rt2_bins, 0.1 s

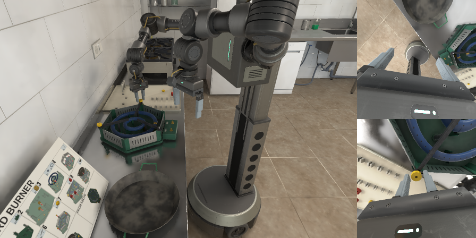R 526 -295 124, 0 -1 -100, 90 44 0, 35. L 418 323 384, 0 0 -100, 38 -93 0, 110. Base. Camera 643 986 790, -23 -81 -54, -96 28 -1

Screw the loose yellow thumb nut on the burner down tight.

0 128 128 128 128 128 129 255 128 128 128 128 128 128 0 128 128 128
